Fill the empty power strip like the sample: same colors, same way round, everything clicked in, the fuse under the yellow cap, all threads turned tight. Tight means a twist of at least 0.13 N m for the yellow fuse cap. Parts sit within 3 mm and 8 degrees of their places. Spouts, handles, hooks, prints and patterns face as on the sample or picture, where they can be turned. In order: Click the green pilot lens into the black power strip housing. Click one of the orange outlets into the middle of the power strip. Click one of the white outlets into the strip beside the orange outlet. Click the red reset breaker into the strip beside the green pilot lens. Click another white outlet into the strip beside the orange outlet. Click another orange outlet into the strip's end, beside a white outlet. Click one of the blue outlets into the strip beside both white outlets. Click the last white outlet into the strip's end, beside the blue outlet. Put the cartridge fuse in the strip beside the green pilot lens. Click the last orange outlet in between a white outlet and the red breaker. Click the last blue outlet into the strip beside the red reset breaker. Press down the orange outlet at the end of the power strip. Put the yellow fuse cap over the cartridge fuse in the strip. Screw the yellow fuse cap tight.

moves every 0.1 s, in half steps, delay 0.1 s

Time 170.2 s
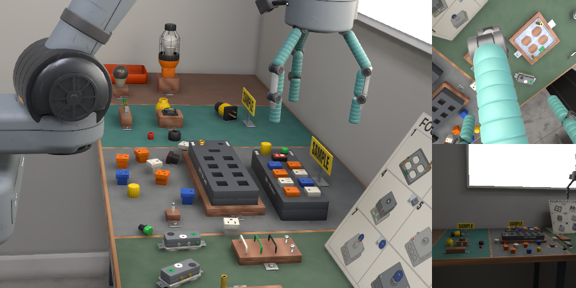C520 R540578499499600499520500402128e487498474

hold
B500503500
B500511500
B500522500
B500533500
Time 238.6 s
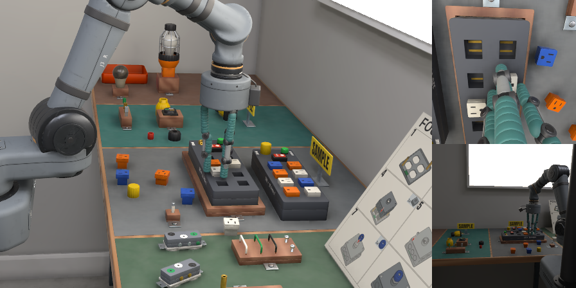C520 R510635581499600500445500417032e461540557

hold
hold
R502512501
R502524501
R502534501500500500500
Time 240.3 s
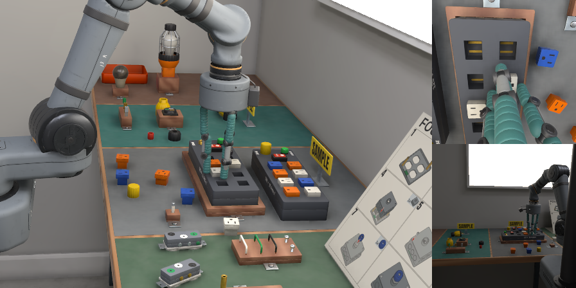C520 R510636581500600500445500417037e460539557

hold
hold
R500488500
R498474499499500502500
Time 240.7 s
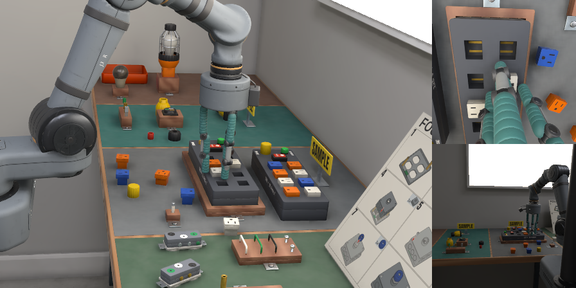C520 R510635581500600500445500417040e460539557

R498476499
R498486496499500502468
R500496497
R500506500
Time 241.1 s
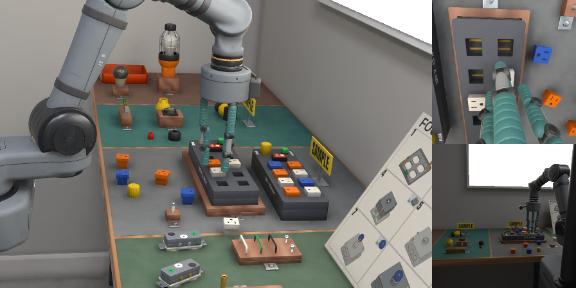C520 R510631581499600500445499417040e460539556

R500512500
R500514500
R500512500
R500508500
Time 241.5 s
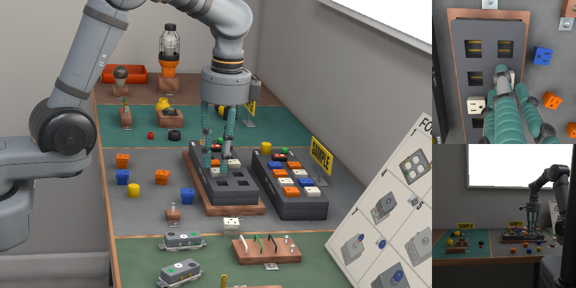C520 R510633581499600499445499417027e460539557

R500506500
hold
R498504499
hold
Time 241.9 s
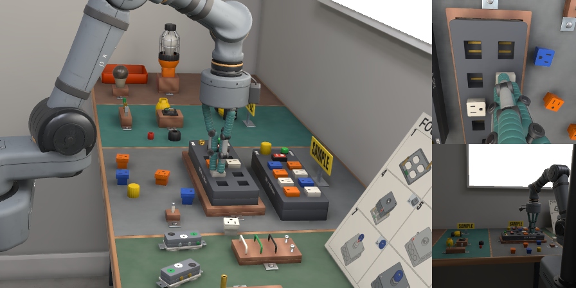C520 R510634581499600500445499417007e460539557

hold
R498514499
R498526499
R498534499
R500542500
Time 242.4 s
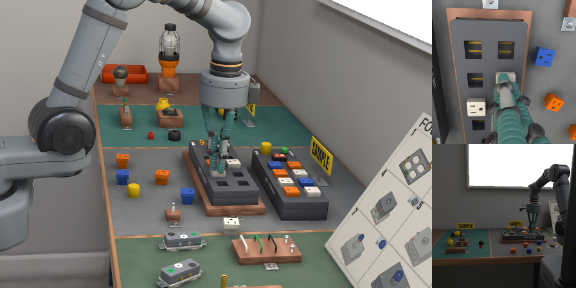C520 R510634581500600500445500417007e460539557

R500544500
R500542500
R500526500
R500510500
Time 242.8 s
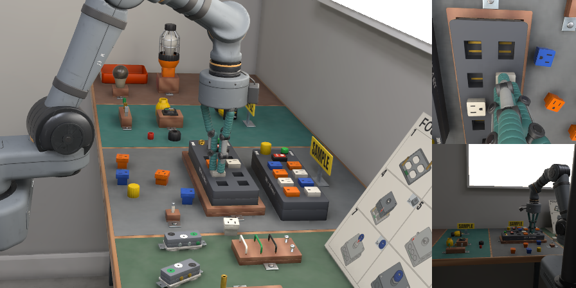C520 R510634581500600500445500417007e461539557

R498506499
hold
hold
R500516500
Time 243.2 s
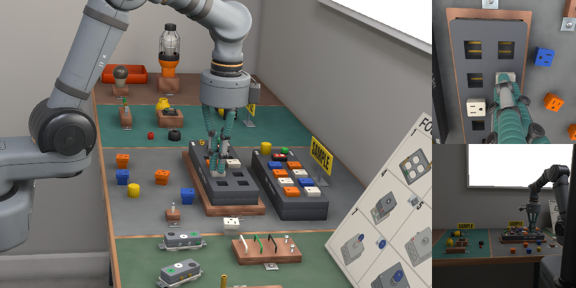C520 R510634581499600500445499417007e460539557

R498528499
R500536500
R500544500
hold
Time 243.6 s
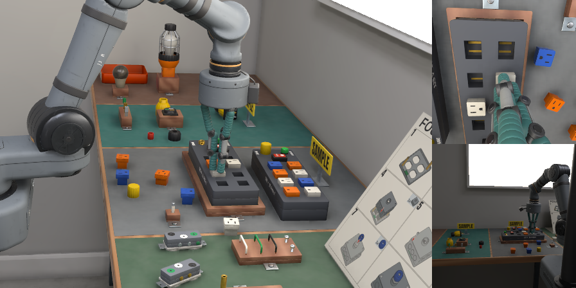C520 R510634581501600500445500417007e460539557

R500546500
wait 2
R500548500
R500546500
R500528500
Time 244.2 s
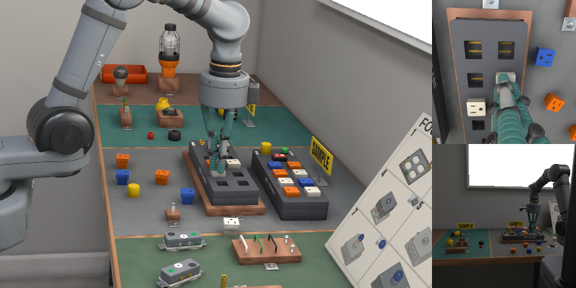C520 R510634581501600500445501417007e461539557

R500510500
R500506500
hold
hold
